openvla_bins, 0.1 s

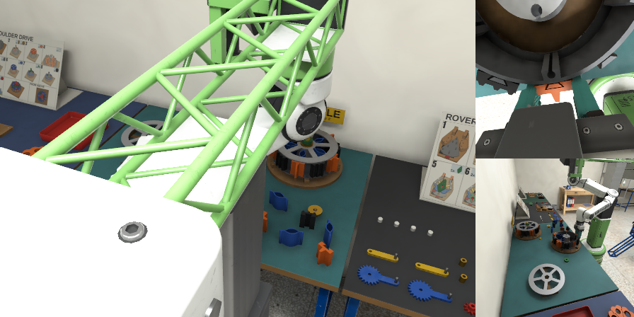R -169 146 1309, 0 80 61, 93 23 -30, 46. Base. Camera 984, 0 -80 -60

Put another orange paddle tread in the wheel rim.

128 128 128 128 128 128 163 128 128 128
